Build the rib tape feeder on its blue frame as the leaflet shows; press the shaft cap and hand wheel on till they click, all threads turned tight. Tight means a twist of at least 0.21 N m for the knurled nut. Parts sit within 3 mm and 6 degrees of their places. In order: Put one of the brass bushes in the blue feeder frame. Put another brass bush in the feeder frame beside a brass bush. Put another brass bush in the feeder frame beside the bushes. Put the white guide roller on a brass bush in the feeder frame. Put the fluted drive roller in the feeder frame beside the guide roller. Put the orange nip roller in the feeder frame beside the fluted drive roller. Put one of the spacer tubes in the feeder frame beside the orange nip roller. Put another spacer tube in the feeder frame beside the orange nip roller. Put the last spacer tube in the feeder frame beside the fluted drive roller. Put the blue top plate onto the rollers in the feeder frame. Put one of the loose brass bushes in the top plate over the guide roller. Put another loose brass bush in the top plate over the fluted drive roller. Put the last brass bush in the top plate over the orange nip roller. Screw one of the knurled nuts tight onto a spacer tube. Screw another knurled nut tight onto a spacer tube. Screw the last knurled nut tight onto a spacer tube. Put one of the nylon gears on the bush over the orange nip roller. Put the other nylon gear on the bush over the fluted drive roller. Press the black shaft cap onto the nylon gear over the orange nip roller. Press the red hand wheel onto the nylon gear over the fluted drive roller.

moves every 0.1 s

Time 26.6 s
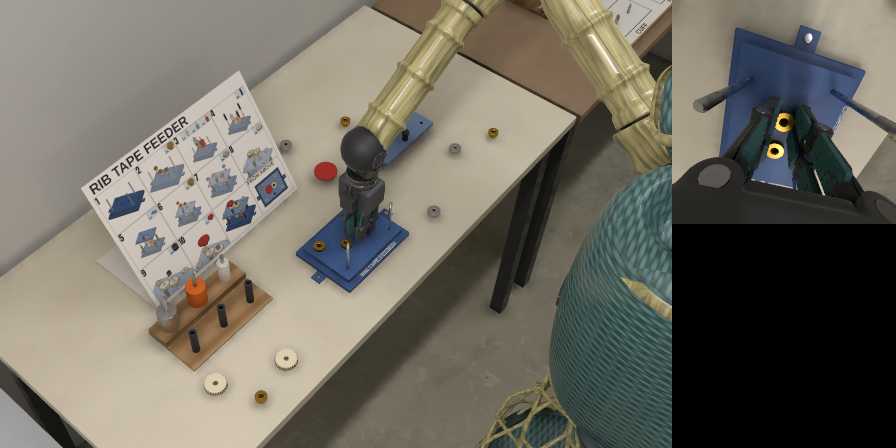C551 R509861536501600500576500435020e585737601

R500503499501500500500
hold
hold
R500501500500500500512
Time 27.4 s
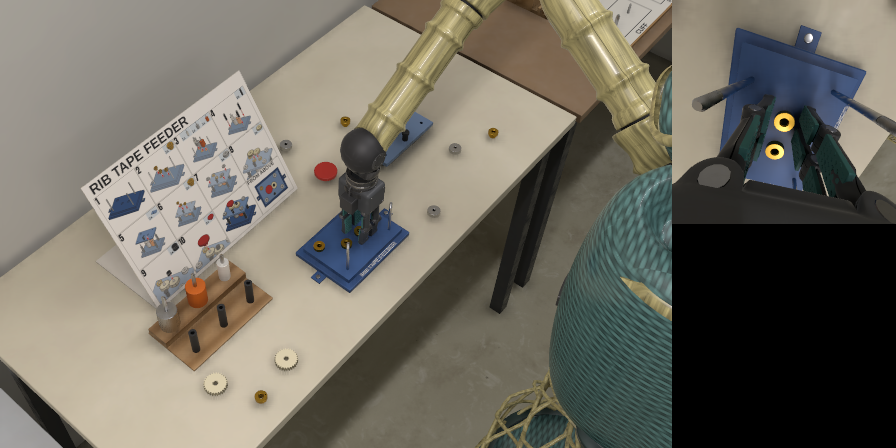C551 R509860536500600501576500435032e584737600

R500483499
R500471500
R497461498
R485461493e503488494
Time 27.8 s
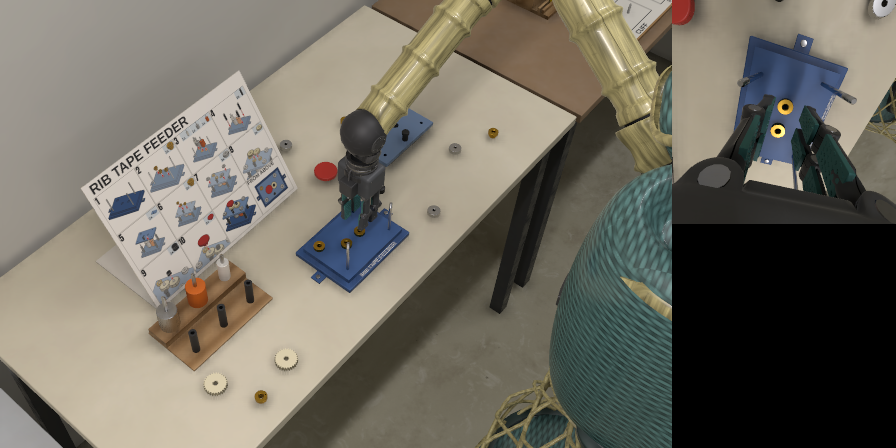C551 R507846535500600501576501435032e589732600

R470469488
R457480483
R451487479e464504475
R450492478e462509474
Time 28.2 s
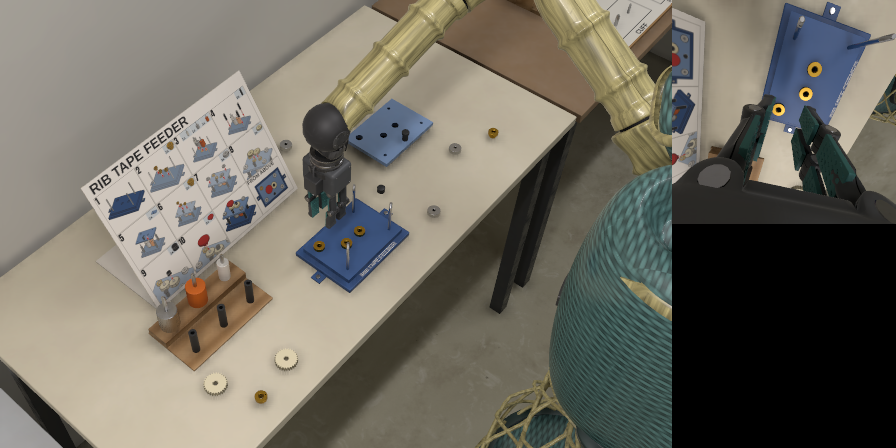C551 R489838527501600501576500435032e579731592

R448494478e462510472
R448495478e462511471
R448495478e463512470
R448497478e464514468
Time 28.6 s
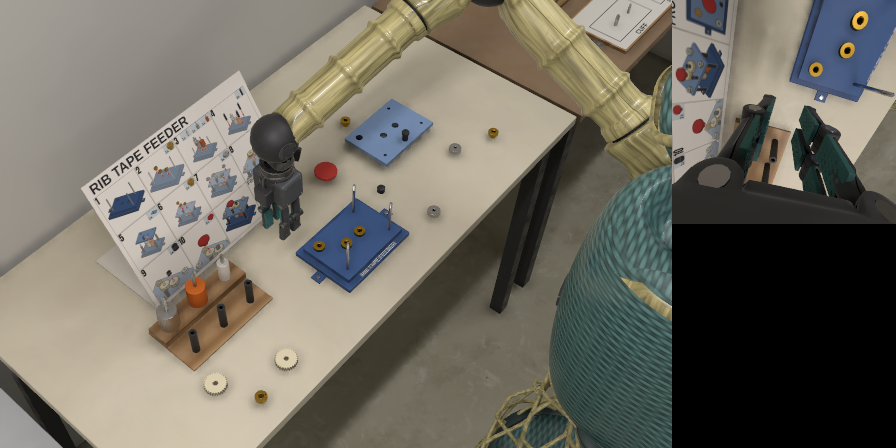C551 R466835518501600501576500435032e563736580

R448498478e464517467
R450501479
R452503480
R461507484500500501500
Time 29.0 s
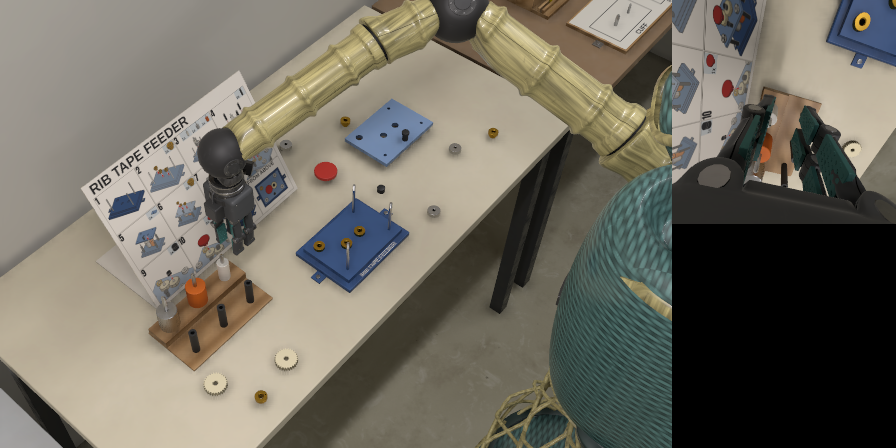C551 R445836509502600501576499435032e548744564

R472511489
R485512495
R496511499e496508499
R500506500e499505503
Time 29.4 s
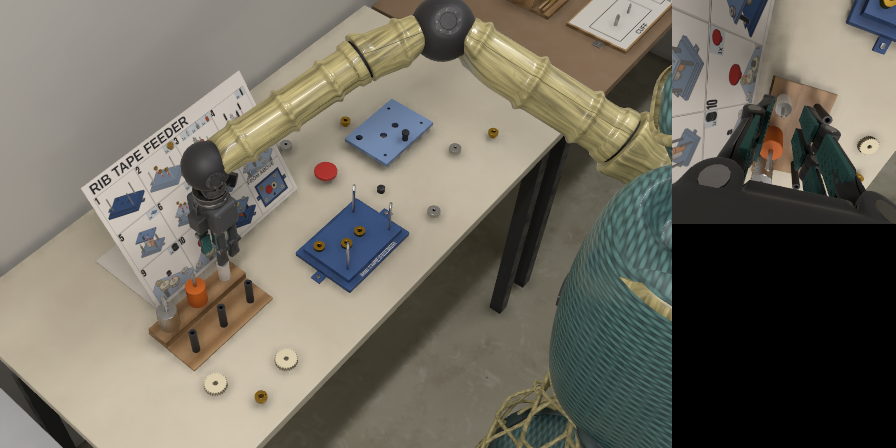C551 R440840506501600501576500435032e542749559

hold
hold
hold
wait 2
R501501500
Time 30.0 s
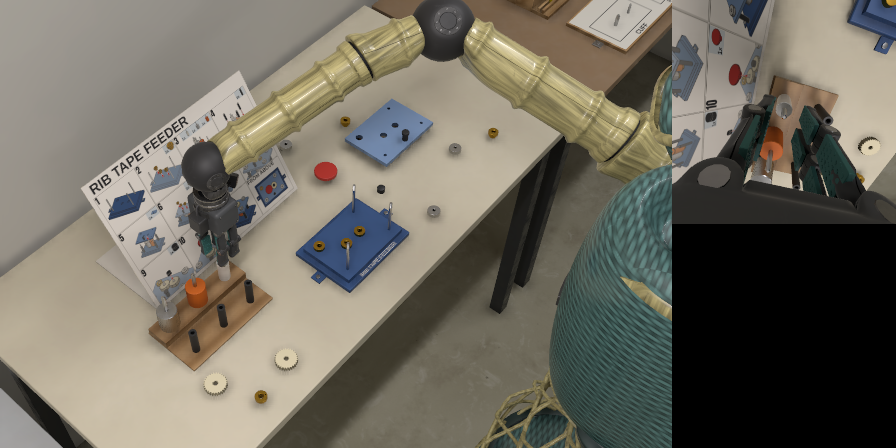C551 R440840506501600501576500435032e542750559

hold
hold
hold
R500506501500500500510
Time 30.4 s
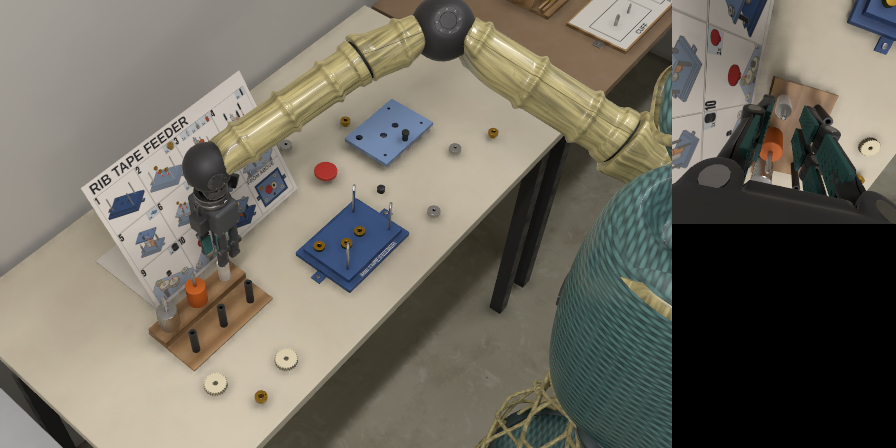C551 R440841507501600501576500435032e542750559

R500514501
R500520500
R500522499
R500521500
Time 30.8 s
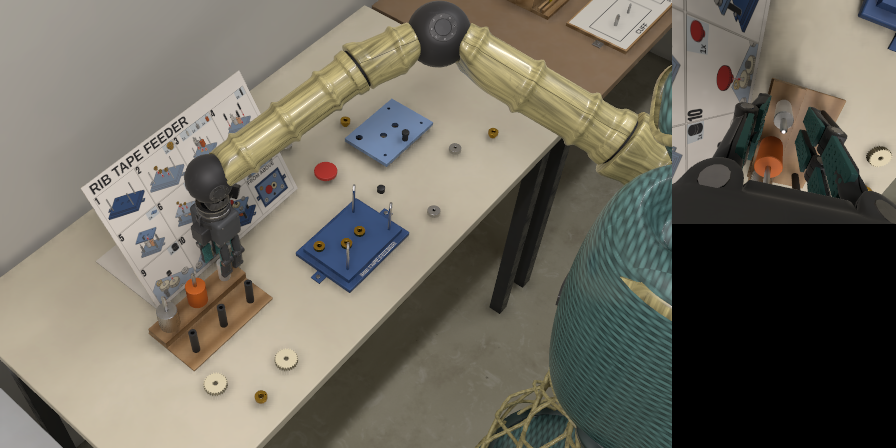C551 R440850507501600501576500435042e541753559

R500519500e496511501
R500514500e498509502
R501508500e499505501
hold
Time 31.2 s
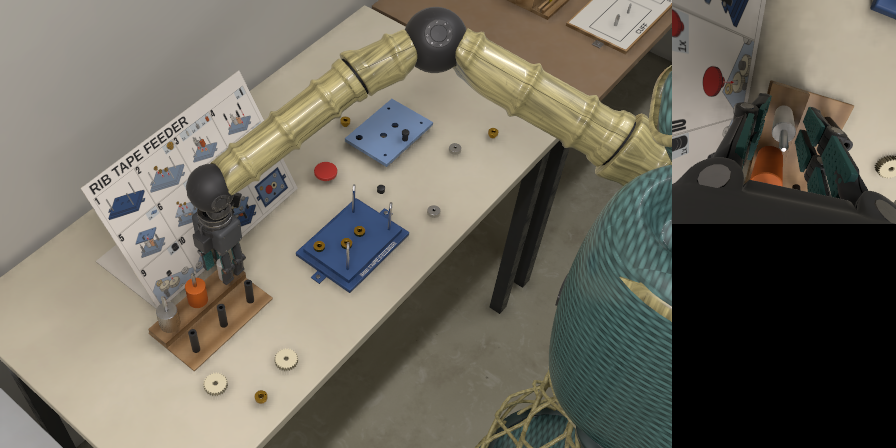C551 R440855507501600501576500435042e539757559

hold
hold
hold
R500500500500500500467
hold
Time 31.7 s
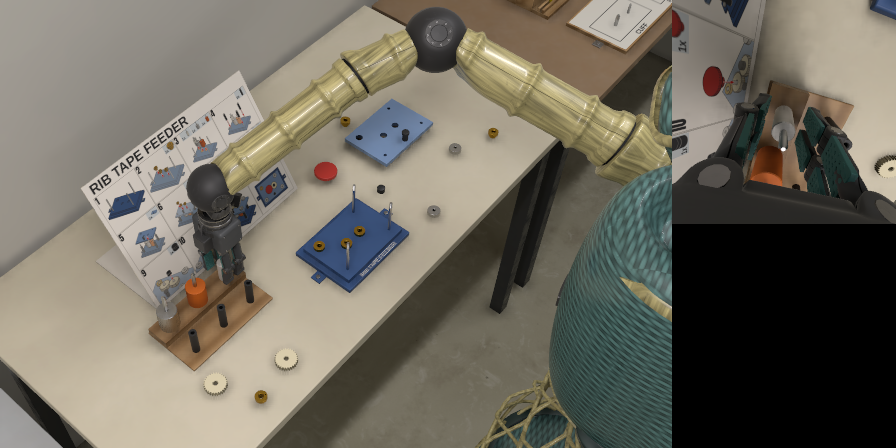C551 R440855507501600501576500435036e539757559

hold
hold
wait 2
R500496499
R500488499
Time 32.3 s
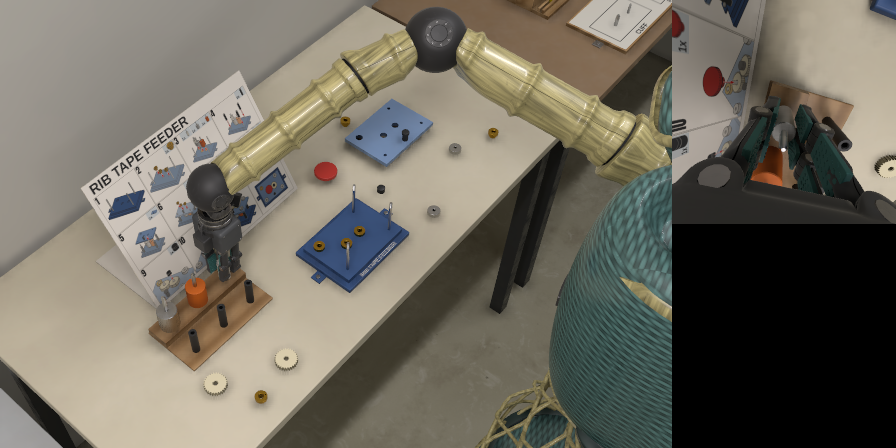C551 R440854507501600501576500435022e540756559

R504480502
R513474505
R525476509e519478519
R536482514e525478528
